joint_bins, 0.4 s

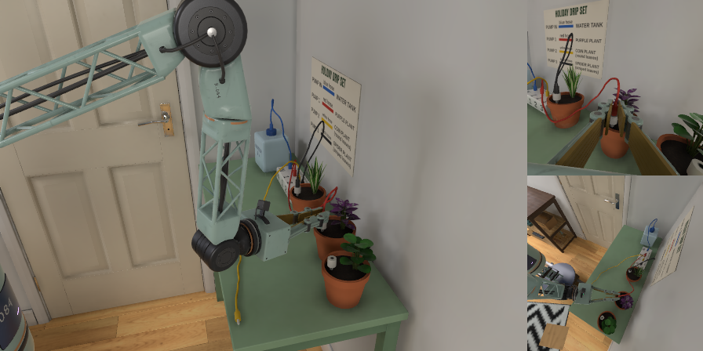R joints 3 66 123 153 88 -4, 914 113 154, 89 41 -18, 42 -91 0, 13. Torso joints 232. Camera 572 -754 776, 19 86 -47, 97 -22 -3

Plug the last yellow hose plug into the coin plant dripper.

128 128 128 128 128 128 44 128
